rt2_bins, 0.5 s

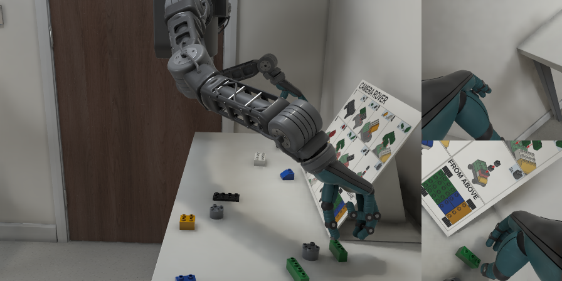R 476 -788 57, 7 -26 -96, 95 32 -2, 30, tips 15 24 124, 23 69 125, 6 70 125, -10 40 66. L 360 232 41, 1 0 -100, -100 0 -1, 96, tips 15 12 123, 21 -106 124, 4 -106 125, -13 -107 122. Base. Camera 359 -1556 449, -17 94 -29, 98 18 1

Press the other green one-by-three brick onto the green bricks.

0 119 138 102 128 128 126 175 128 128 128 128 128 128 128 128 128 128 128 128 128 128 128 128 128 128 0 128 128 128 128 128 128 128 128 128 128 128 128 128 128 128
